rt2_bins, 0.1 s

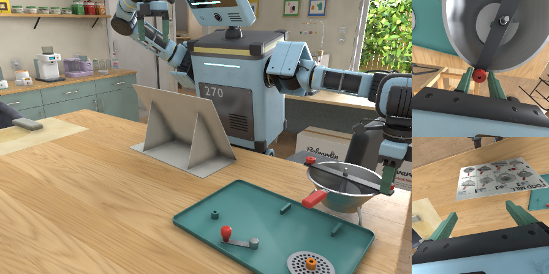R 333 -152 442, 0 0 -100, 0 100 0, 110. L 355 660 123, -1 0 -100, -100 5 1, 35. Base. Camera 1164 715 498, -75 -57 -35, -60 80 0

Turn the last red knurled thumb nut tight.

0 128 128 128 128 128 128 0 128 128 128 129 127 170 175 128 128 128
